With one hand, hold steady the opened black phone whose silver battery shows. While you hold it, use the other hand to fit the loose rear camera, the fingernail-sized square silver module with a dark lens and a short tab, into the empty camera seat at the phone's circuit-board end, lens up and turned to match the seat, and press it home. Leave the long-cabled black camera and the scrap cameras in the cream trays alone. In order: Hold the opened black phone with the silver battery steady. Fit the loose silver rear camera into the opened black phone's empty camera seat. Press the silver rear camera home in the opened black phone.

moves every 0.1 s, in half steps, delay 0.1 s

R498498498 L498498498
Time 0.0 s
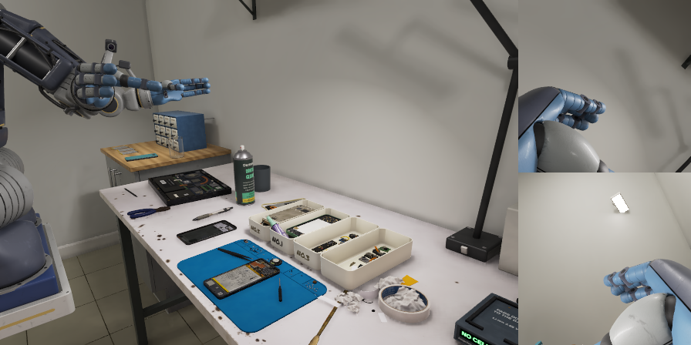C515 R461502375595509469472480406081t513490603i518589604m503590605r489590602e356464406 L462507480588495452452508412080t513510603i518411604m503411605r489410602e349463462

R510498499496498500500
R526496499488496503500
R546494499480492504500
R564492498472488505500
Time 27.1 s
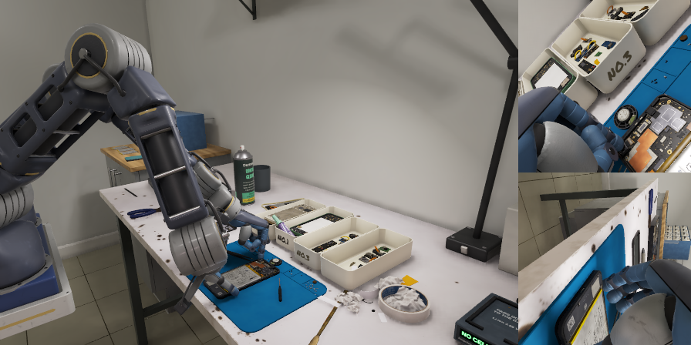C515 R481603409544582537439496579068t512499605i517581605m503577605r490575602e445495397 L500602432511598486410503456000t518463568i514460605m505464563r492466555e410504438

L498500498500476500500
L496498498500478500500
hold
hold
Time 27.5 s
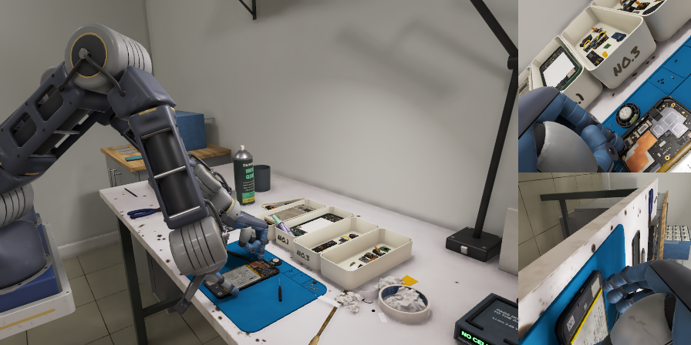C515 R481603409544582537439496579068t512499605i518581605m503577605r490575602e445495397 L499602432512598487416503445000t518463568i514460605m505464563r492466555e410505436

L500498502500494500500
L500498502500490500500
hold
hold
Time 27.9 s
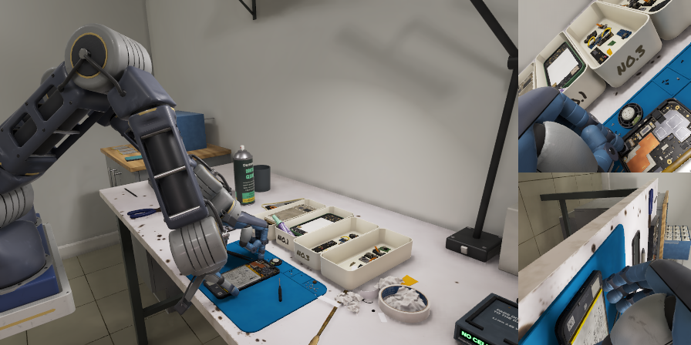C515 R481603409544582537439496579068t512499605i517581605m503577605r490575602e445495397 L500603432513598488419503442000t518463568i514460605m505464563r492466555e410505436

hold
L498494500
L498492500
L498494498
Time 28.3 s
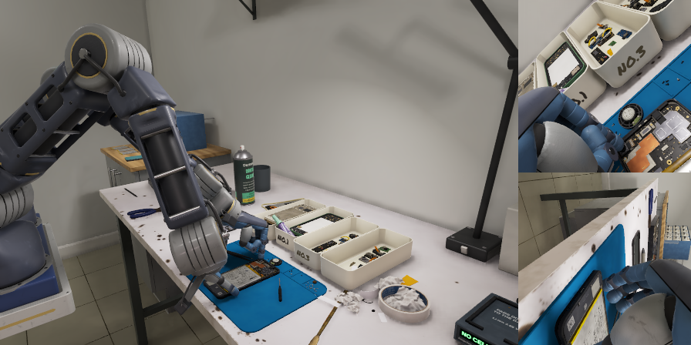C515 R481603409544582537439496579068t512499605i517581605m503577605r490575602e445495397 L500602432513598488419503442000t518463568i514460605m505464563r492466555e410505436

L496496498
L496496498
hold
hold
L498500498
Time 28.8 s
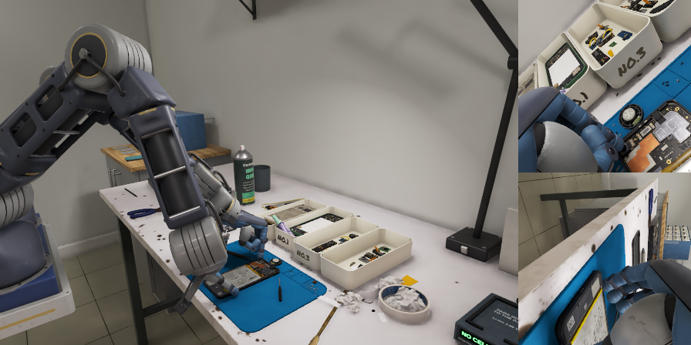C515 R481603409544582537439496579068t512499605i517581605m503577605r490575602e445495397 L499602432513598488419503442000t518463568i514460605m505464563r492466555e409504436

L498504498
L498506500
L498506500
L498508500
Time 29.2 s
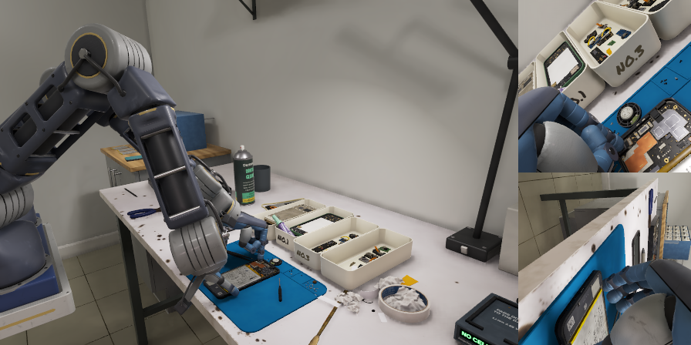C515 R481603409544582537439496579068t512499605i517581605m503577605r490575602e445495397 L500603432513598488419503442000t518463568i515460604m505464563r492466555e410505435

L498510498
L496512498
L496516498i500498501
Li500497501
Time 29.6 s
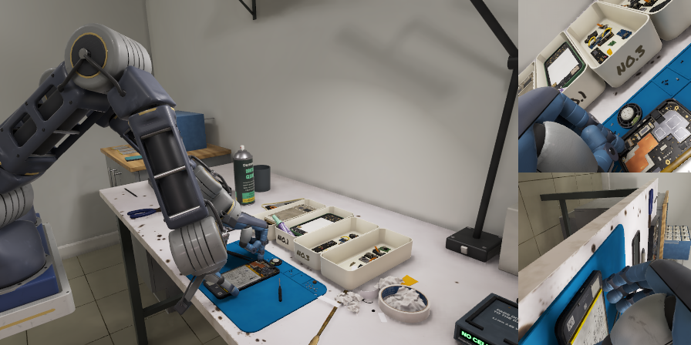C515 R481603409544582537439497579068t512498605i517581606m503577605r490575602e445495397 L500603432513598488419504442000t518463568i515462604m505464563r492466555e410505435

L494514497i499496501
L494508497
L496500497
L498498498
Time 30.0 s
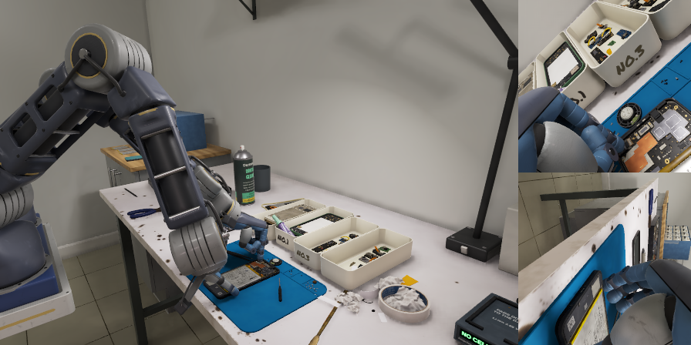C515 R481603409544582537439496579068t512498605i517581606m503577605r490575602e445495397 L500603432513598488419503442000t518463568i515461604m505464563r492466555e410505435

L500498500i499496501
L498494502
L498490500
L498482500i500497501
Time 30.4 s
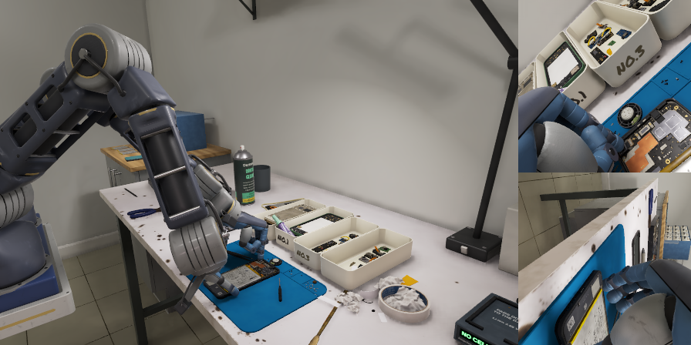C515 R481603409544582537439496579068t512498605i517581606m503577605r490575602e445495397 L500602432513598488419503442000t518463568i515461604m505464563r492466555e410505435

L498476500i500498501
L498482500
Li499500500
Li500501500
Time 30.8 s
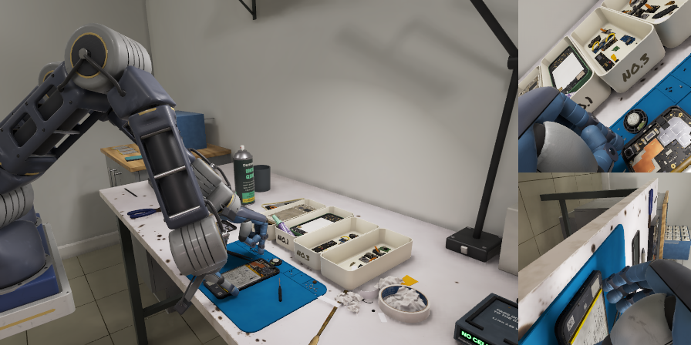C515 R481603409544582537439496579068t512499605i517581606m503577605r490575602e445495397 L500599432513598488419503442000t518463568i515459605m505464563r492466555e409503436

hold
hold
hold
hold
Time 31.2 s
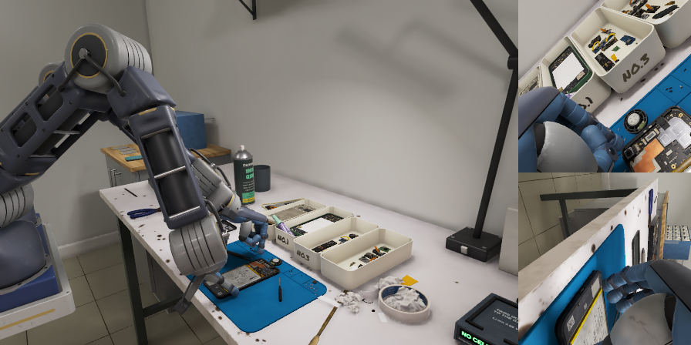C515 R481603409544582537439496579068t512499605i517581606m503577605r490575602e445495397 L500599432513598488419503442000t518463568i515460605m505464563r492466555e409503436

hold
hold
hold
hold
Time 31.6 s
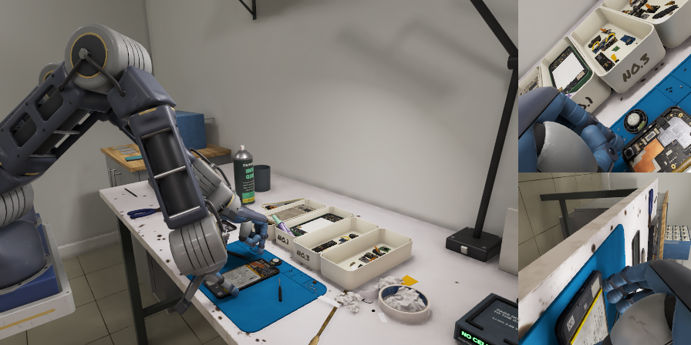C515 R481603409544582537439496579068t512499605i517581606m503577605r490575602e445495397 L500599432513598488419503442000t518463568i515460605m505464563r492466555e409503436

Rt501504500i500497500 L494480503
R498498500t500501500i500499500 L489462507500502500500
Rt500498500i500502500m500502500r500502500 L476446519
R498496500t500497500i500504500m500504500r500504500 L461440531500504502500
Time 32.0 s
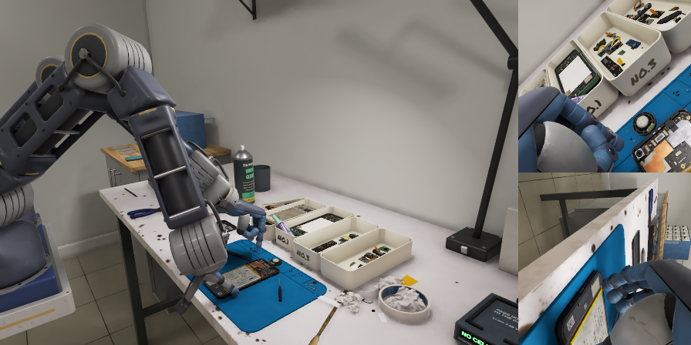C515 R481603409544582537439496579069t512498605i517582605m503577605r490575602e445495397 L498594433512598487418503442000t518463568i515460605m505464563r492466555e407500438

Rt500494499i500504500m500510500r500510500 L450444540498504502500
R498494500t500494499i500505499m500511500r500510500 L445452545498504502500
R498486500r500508500 L441458545500504502500
R498476498t500497499r500506500 L441462547500504502500
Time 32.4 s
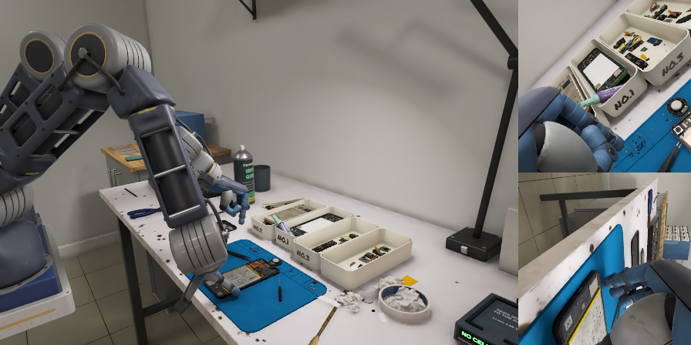C515 R481603409544582538439496579081t512492604i518587605m503588606r490585602e445495397 L488583442511598486417502445000t518463568i515460605m505464563r492466555e398488444

R495458491 L443468545498504502500
R493442479 L448472540
R489434457 L459480531500502500500
R485434439 L470486522500502500500
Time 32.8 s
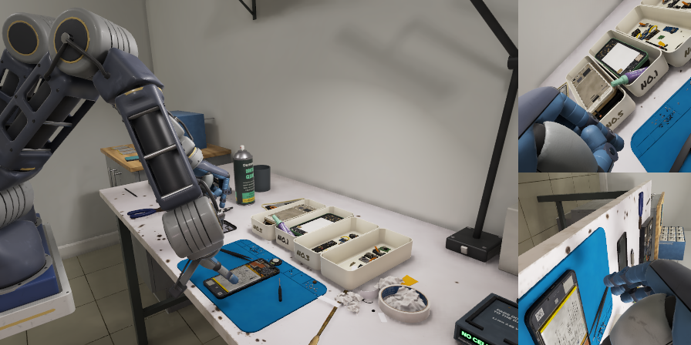C515 R479591404544582537439496579081t512490603i518589604m503590605r490590602e438488396 L476576452510598486415501447000t518463568i515460605m505464563r492466555e386477450

R481438428 L483492512
R479446424
R483460440
R487474459
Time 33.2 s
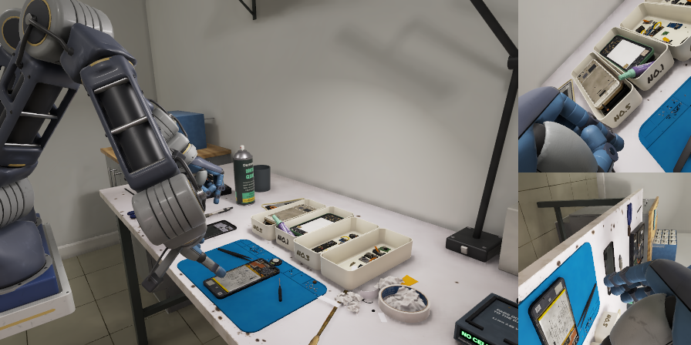C515 R476580390544582537439497579081t512490603i518589604m503590605r490590602e433484392 L474575454509598485415500447000t518463568i515460605m505464563r492466555e384476451

R494488481
hold
R498498500
L498498500
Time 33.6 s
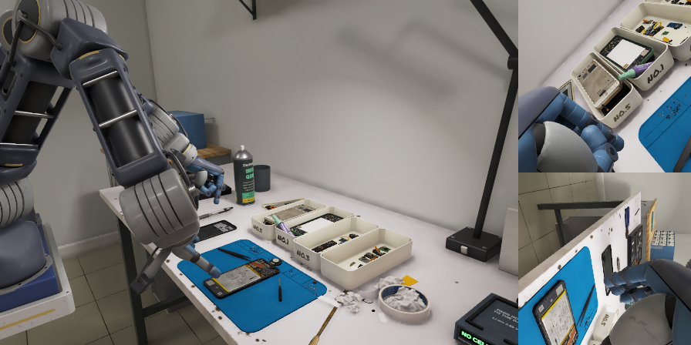C515 R475578386544582538439496579081t512490603i518589604m503590605r490590602e431483390 L474575453509598485415500447000t518463568i515460605m505464563r492466555e384476451

hold
hold
hold
hold
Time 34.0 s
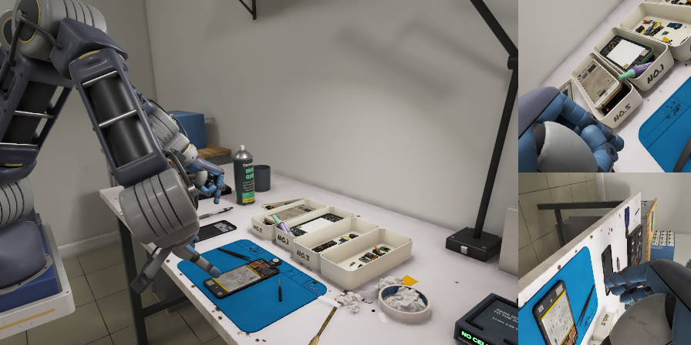C515 R475578387544582538439496579081t512490603i518589604m503590605r490590602e431483390 L474575453509598485415500447000t518463568i515460605m505464563r492466555e384476451

hold
hold
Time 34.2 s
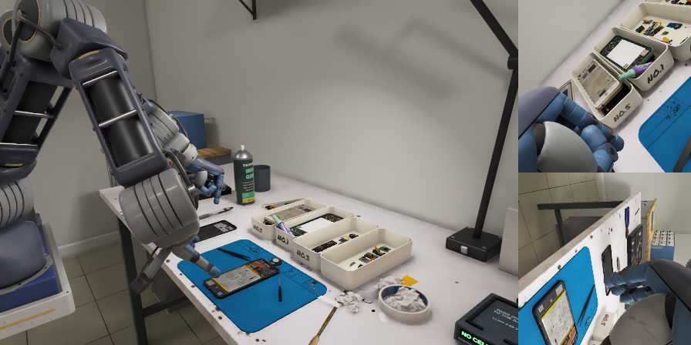C515 R475578387544582538439496579081t512490603i518589604m503590605r490590602e431483390 L474575453509598485415500447000t518463568i515460605m505464563r492466555e384476451

hold
hold
hold
hold
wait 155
done
